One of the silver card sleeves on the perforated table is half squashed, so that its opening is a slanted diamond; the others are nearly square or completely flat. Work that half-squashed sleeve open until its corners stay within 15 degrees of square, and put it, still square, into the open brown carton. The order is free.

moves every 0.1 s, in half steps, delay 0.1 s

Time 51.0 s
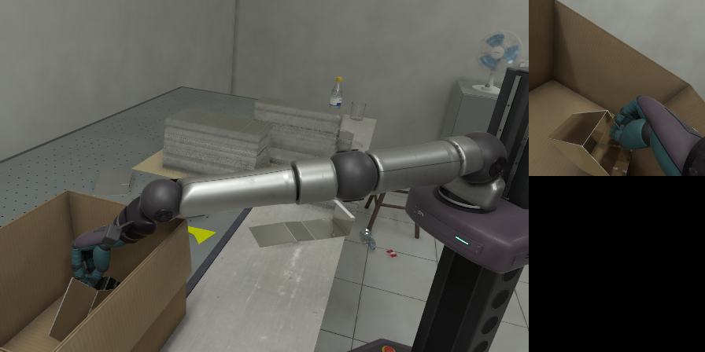C525 R426635417485598487405489531000t515542624i521553625m504553623r488550621l472552609e547577436

Rt500503499i500497499r500499500
Rt500499500i500501500m500501500r500501500l500501500
Rt500497500i500503500m500504500r500504500l500504500
Rt500495500i500505500m500506500r500507501l500505500
Rt500480500i500517500m500516501r500517501l500517500
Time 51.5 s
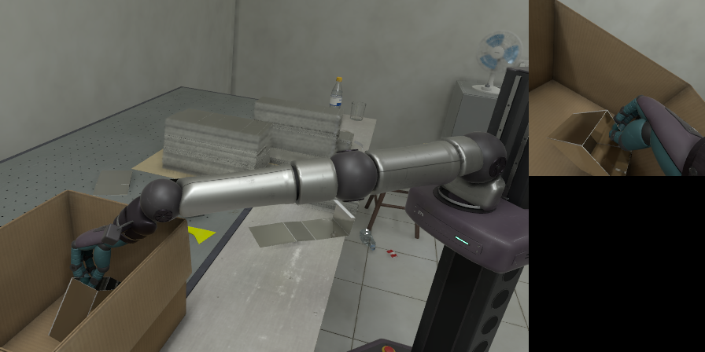C525 R426635417485598487405489531003t515539624i521556625m504557623r487554621l472555609e547577436

Rt500483500i500515500m500514502r500514500
Rt500488500
Rm500504501r500507500l501508500
hold
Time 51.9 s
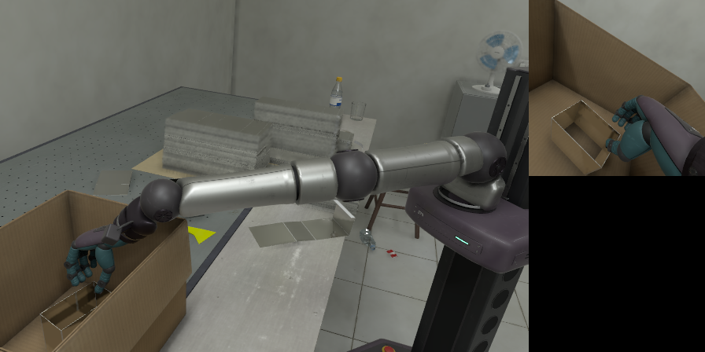C525 R426635417485598487405489531033t515523624i521571625m504570625r487568621l472571610e547577436

hold
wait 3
R504494502
R506474501502502503500
R509450499503502505500e520474465
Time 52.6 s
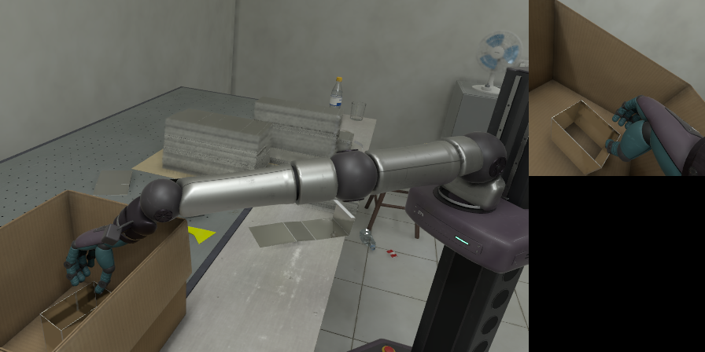C525 R426635417485598487405489531034t515522624i521571625m504571625r487571622l473574610e548576435

R512426497504502509500e529458450
R515416497505500511500e532452447
R517402496507500514500e538442448
R517392496511500517500
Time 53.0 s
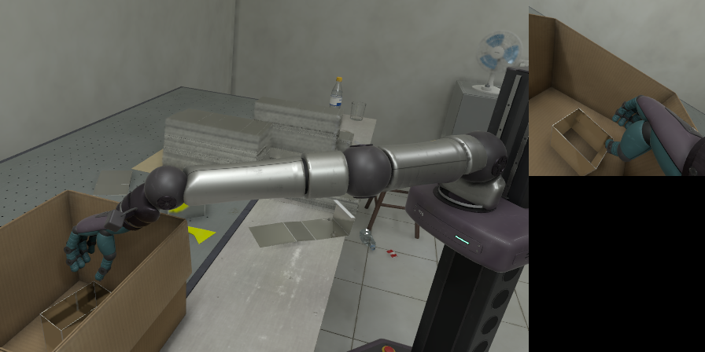C525 R427623416479597489406484531034t515522624i521571625m504571625r487571622l473574610e553568426

R518384495512502518500
R520382494511502519500
R520380494511502519500
R521380496511502519500
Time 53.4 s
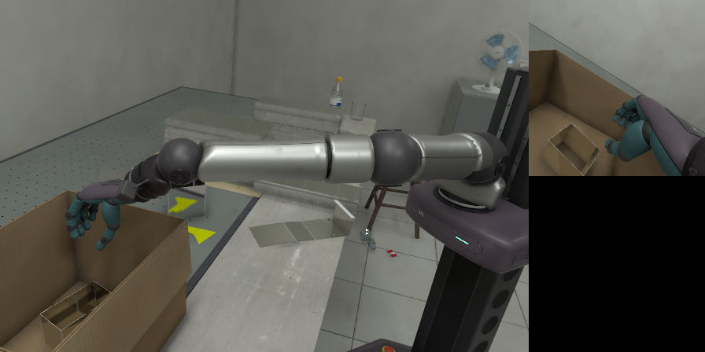C525 R429606415470595495409473531034t515522624i521571625m504571625r487572622l473574610e559560420

R524382493511502519500
R532386491511502519500
R551396483511502517500e564466455
R570410480509502513500e580466447
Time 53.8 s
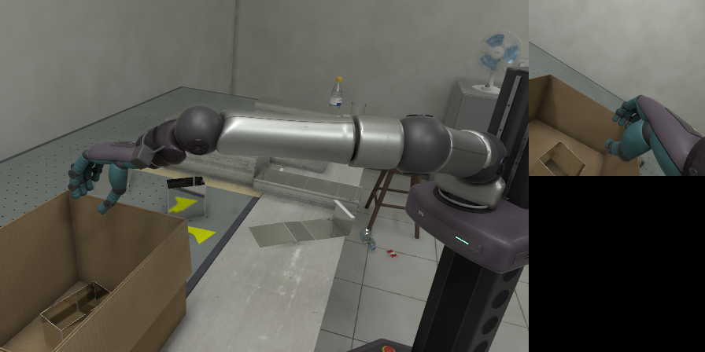C525 R434582414458591502414459529034t515522624i521571625m504571625r487572622l473574610e571549412

R588428473507502510500
R594444471506500508500
R590458473504500507500
R579466478
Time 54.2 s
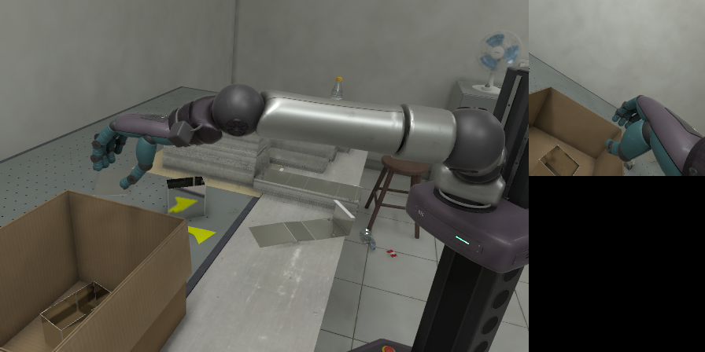C525 R446571409452588506416453528034t515522624i521571625m504571625r487572622l473574610e583544404

R561474483502502503500
R545480489
R527488494
hold
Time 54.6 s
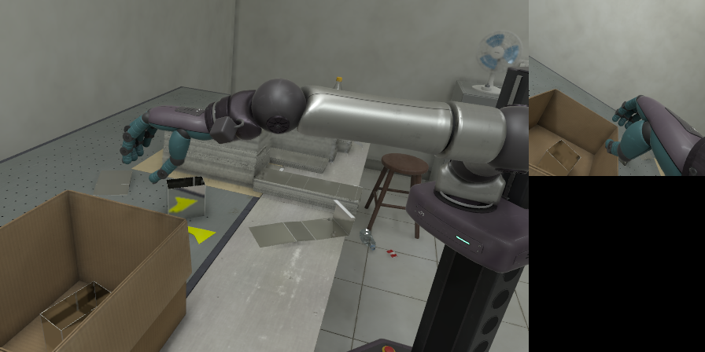C525 R458566406450586508418450527034t515522624i521571625m504571625r487572622l473574610e596542399

hold
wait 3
R499500503
hold
hold
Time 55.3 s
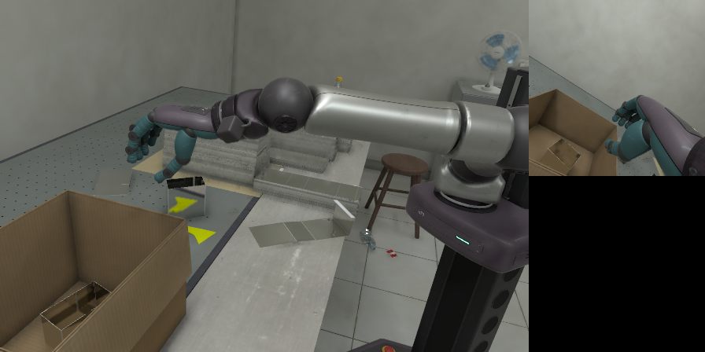C525 R459565405450586508418450528034t515522624i521571625m504571625r487572622l473574610e597541399

hold
hold
hold
hold
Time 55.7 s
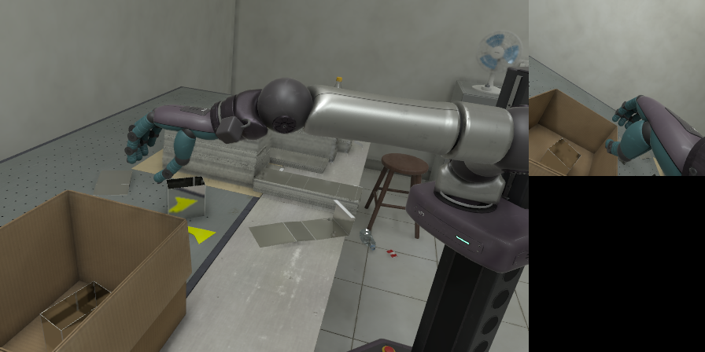C525 R459566405450586508418450528034t515522624i521571625m504571625r487572622l473574610e597541399

hold
hold
hold
hold
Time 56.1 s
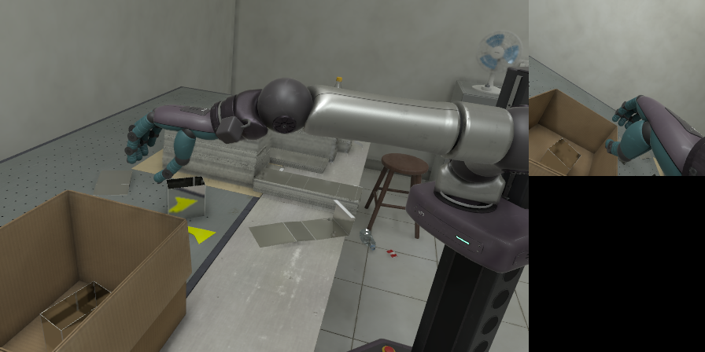C525 R459566405450586508418450528034t515522624i521571625m504571625r487572622l473574610e597541399

done
